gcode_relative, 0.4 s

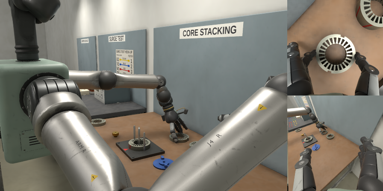R 527 -445 301, 61 72 -33, 75 -66 -4, 126, tips 0 -75 145, 23 74 147, 0 74 147, -23 74 147. L 767 120 18, 22 -31 -93, -82 -58 0, 98, tips 0 61 146, 23 -95 135, 0 -55 147, -23 -90 139. Base. Camera -37 -800 499, 52 83 -21, 85 -53 -1

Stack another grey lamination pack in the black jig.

T1 G91 G1 X0.3 Y0.4 Z0.1
T2 G91 G1 X-6.9 Y0.4 Z39.6 A1.9 B1.5 C-5.8 S83.3
T2 M100 (thumb) 0.0 6.0 0.7
T2 M100 (index) 0.0 4.2 2.8
T2 M100 (middle) 0.0 -8.2 3.9
T2 M100 (ring) 0.0 5.2 3.2
